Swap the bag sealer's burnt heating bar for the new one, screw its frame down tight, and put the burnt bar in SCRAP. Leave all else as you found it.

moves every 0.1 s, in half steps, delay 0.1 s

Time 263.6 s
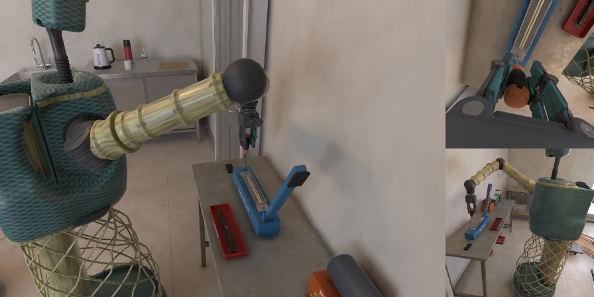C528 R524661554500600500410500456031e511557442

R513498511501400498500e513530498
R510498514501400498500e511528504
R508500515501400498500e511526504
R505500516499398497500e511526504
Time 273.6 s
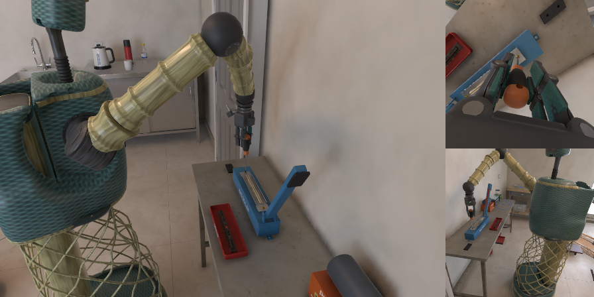C528 R520663562499600500573501568031e497533468

R504506499500526500500
hold
R501506498
R500504500
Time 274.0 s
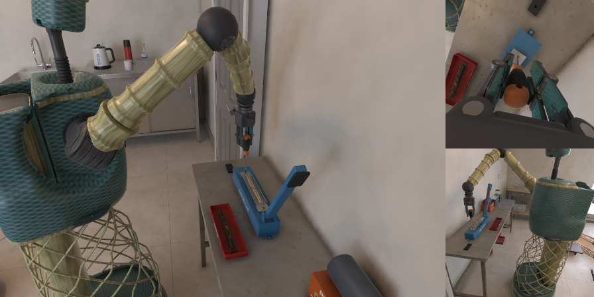C528 R521663562499600500586500552031e494530472

R498496499
R496488501498492499500
R491486495498452499500e513512473
R487492489500408500500e532532448
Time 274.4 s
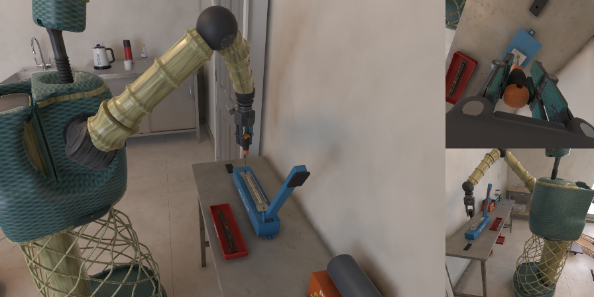C528 R520662562500600499581500558031e493529472

R489498484500390500500e539542441
R491500484500386500500e536546443
R492500485500388500500e533546446
R498500482499390497500e529544451
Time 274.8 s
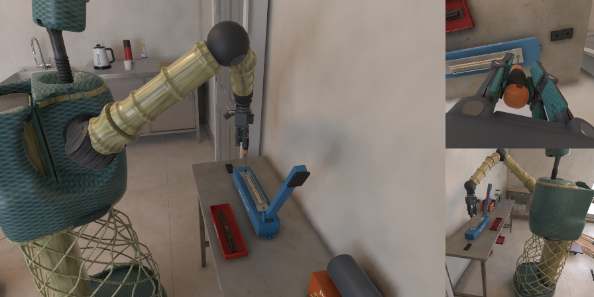C528 R518662559500600500512500599031e500537460

R504500482499392497500e526542454
R506502481500396500500e523544457
R510500484500398500500e522542461
R512498489499400497500e520540467
